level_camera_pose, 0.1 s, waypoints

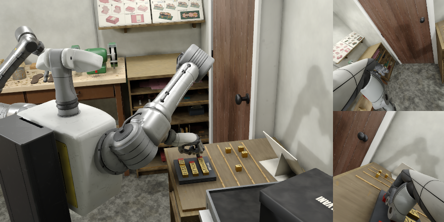R 87 767 1320, 34 93 14, 93 -35 9, 0, tips 23 48 87, 18 56 136, 6 47 80, -11 43 72. L -532 487 1615, 0 100 0, -64 0 -77, 104, tips 9 10 133, 25 -112 135, 6 -113 135, -11 -113 131. Camera 823, -2 39 92, 100 5 0
R522692580534593514593465509000t500500500i500500500m500500500r500500500 L367622654500600500436500423104t500500500i500500500m500500500r500500500

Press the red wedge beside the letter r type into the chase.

R522693581534593514593465509000i501494498 L368622654500600500436500423104
